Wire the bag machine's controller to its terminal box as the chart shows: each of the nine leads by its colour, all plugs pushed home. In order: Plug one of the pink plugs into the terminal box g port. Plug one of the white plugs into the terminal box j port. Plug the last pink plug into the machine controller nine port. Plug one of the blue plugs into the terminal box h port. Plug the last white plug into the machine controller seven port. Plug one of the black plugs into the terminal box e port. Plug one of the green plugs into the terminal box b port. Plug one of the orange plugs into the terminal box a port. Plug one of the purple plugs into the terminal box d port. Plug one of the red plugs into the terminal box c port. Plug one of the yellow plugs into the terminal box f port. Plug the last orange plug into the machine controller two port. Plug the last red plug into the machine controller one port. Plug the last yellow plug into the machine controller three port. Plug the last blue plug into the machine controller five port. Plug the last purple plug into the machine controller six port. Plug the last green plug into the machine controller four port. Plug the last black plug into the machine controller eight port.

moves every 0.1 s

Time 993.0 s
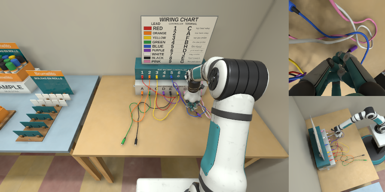C545 R576669390514598490471495404016t500525605i509496648m503511648r504489625l523510579e554552312 E500545

R496479502500507500500t500503494
R496479501500508500500
R496479501500509500500t500503494i498503499
R496480500500511500500t500503495
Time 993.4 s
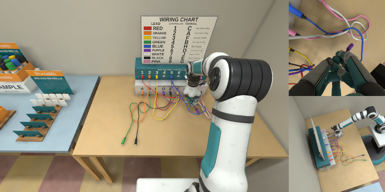C545 R574660391513598489460495409015t500524606i509495648m504510648r505489625l524509579e553550309 E500545

R497482499500512500500
R497482499500513501500
R498482499500514501500t500503494
R499483498500514500500t500503494
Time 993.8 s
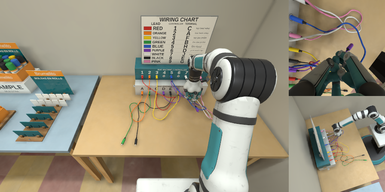C545 R572653391510599487442495418015t500525605i510495648m504510648r505489625l523510579e553549307 E500545

R498484497500514500500
R498485497500514500500t500503494
R499487498500512500500t500503495
R500491498499507500500
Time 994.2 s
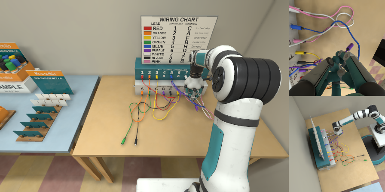C545 R571646390507599485427495432015t500524606i510495648m504510648r505489625l524509579e553547306 E500545

hold
Rt500503494
Rt500503494
hold
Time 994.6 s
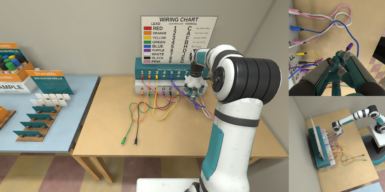C545 R571646390507598484426494433015t500525605i510495648m504510648r505489625l523510579e553548306 E500545

Rt500503494
Rt500503495
hold
hold
R500490502t500503494
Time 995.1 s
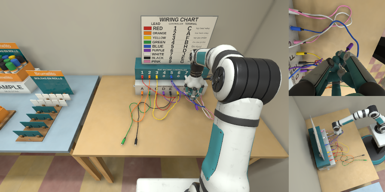C545 R571646390507598484426494433015t500525605i510495648m504510648r504489625l523510579e553548306 E500545

R501481506t500503494
R501477507
R500476507t500503494
R499475507501501500500t500503495
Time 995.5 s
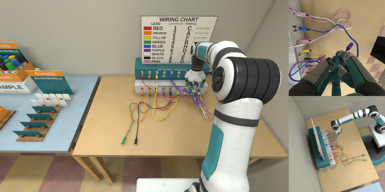C545 R571637393507598484426495433015t500524605i510495648m504510648r505489625l524509579e553548306 E500545

R499477506501502500500
R499486503
Rt500503494
Rt500503494
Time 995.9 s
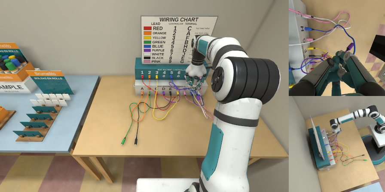C545 R571631395507599485425495434015t500525605i510495648m504510648r505489625l523510579e553548306 E500545

hold
Rt500503494
Rt500503495i498503498
hold
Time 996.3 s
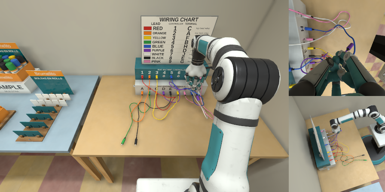C545 R571631395507599485425495434015t500524606i510495648m504510648r505489625l524509579e553548306 E500545

R502499500501501500500
R507500505502504501500t500503494
R513501509503508502500t500503494
R516503512504510502500
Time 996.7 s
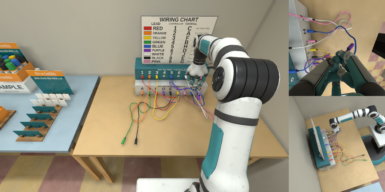C545 R574631398505599487421496439015t500525605i510494648m504510648r505489625l523510579e554549307 E500545

R516503513505510502500t500503494
R515501514504511501500t500503495
R515501514503512501500t500504495
R514501514503513500500
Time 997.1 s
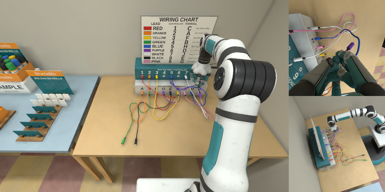C545 R580632404501600492412497453015t500525605i510494648m504510648r505489625l523510579e558552311 E500545

R513500513503513500500t500503494
R511499512502512500500r508494488
R510500510501509500500
R506500505501505500500t500503494
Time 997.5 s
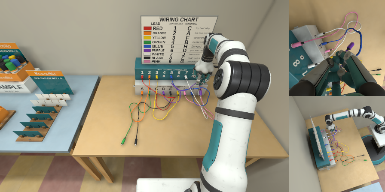C545 R585633410500600494405498469015t500525605i510494648m504510648r505489625l524510579e560556316 E500545

R502499501t500503495
hold
hold
Rt500503494
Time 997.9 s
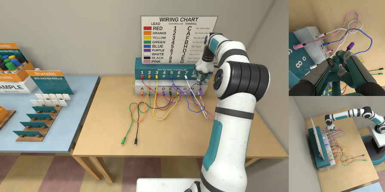C545 R585633411500600495404498471015t500525605i510494648m504510648r505490625l523510579e561557316 E500545

Rt500503494
hold
Rt500503494
Rt500503495
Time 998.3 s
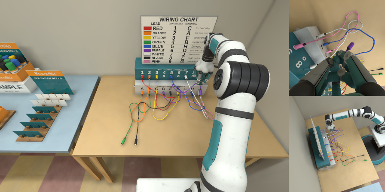C545 R585633411500600495404498470015t500524606i510494648m504510648r505489625l524509579e560556316 E500545

hold
hold
Rt500503494
Rt500503494
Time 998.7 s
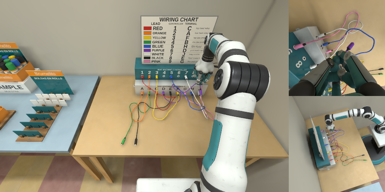C545 R585633411500600495404498470015t500525605i510494648m504510648r505489625l523510579e560556316 E500545

R493498498500503500500
R484498497500506500500t500503494
R478498496500507500500t500503495
R475497496500508500500
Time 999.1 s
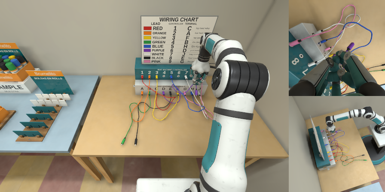C545 R578632410499600495402498479015t500525605i510494648m504510648r505489625l523509579e558555314 E500545

R474498496500509500500
R474498496500509500500t500503494
R475499495500509501500t500503494
R475500494500509501500
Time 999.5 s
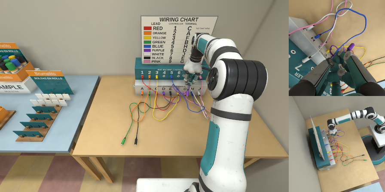C545 R567632408498600495400498493015t500525605i510494648m504510648r505489625l523510579e554552312 E500545

R475501492499508500500t500503494
R475503491499508500500t500503495
R476504491499508501500
R477505489499507501500
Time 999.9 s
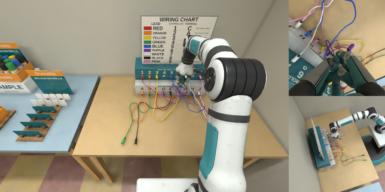C545 R555634405498600494400498505015t500525605i510494648m504510648r505490625l523510579e550550310 E500545

R478509488499506501500t500503494
R479511488498505501500t500503494
R481514488498504501500
R483518487498503502500t500503494
